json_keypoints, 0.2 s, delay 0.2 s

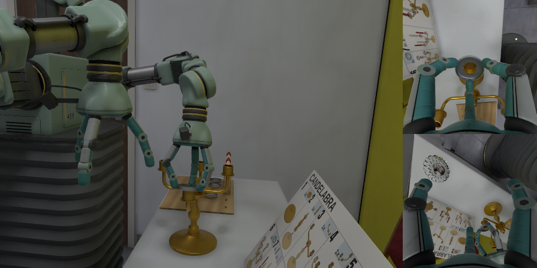R 329 -329 309, 0 0 -100, 0 100 0, 142, tips 0 -82 147, 71 41 147, -71 41 147. L 463 -163 224, -2 -21 -98, -91 -40 11, 51, tips 0 34 146, 30 -17 146, -29 -17 146. Base. Camera 551 -845 464, -9 98 -17, 99 10 4
{"right": {"points": [329.3, -329.3, 428.7, 328.9, -410.3, 308.6, 329.0, -248.2, 308.7], "thumb": [0.0, -81.8, 146.7], "index": [70.7, 40.8, 146.7], "middle": [-70.7, 40.8, 146.7]}, "left": {"points": [465.5, -137.6, 340.7, 430.3, -177.8, 227.5, 495.2, -149.0, 219.6], "thumb": [0.0, 33.6, 146.4], "index": [29.5, -17.0, 146.4], "middle": [-28.9, -16.8, 146.3]}, "base": [0.0, 0.0, 0.000]}

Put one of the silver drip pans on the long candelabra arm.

{"right": {"points": [329.2, -329.4, 428.6, 328.9, -410.4, 308.6, 328.9, -248.3, 308.6]}, "left": {"points": [462.0, -163.1, 330.3, 436.3, -177.2, 210.5, 487.6, -153.8, 210.1], "thumb": [0.0, 24.7, 143.9], "index": [19.3, -10.3, 143.4], "middle": [-18.6, -11.2, 143.0]}, "base": [0.1, -0.1, 0.000]}
